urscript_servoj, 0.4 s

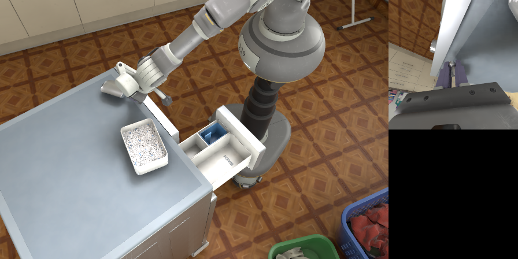R joints -36 60 -31 84 -2 36 64, 624 61 159, 21 -43 -88, 69 70 -17, 14. Torso joints 250. Camera 719 739 1021, -22 -47 -85, -92 39 2
servoj([-0.6216, 1.0442, -0.5468, 1.4705, -0.0421, 0.6318, 1.1127])
rq_move(217)
set_torso([0.250])

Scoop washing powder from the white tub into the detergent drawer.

servoj([-0.4865, 0.8058, -0.2953, 1.4933, 0.0711, 0.7604, 0.8388])
rq_move(255)
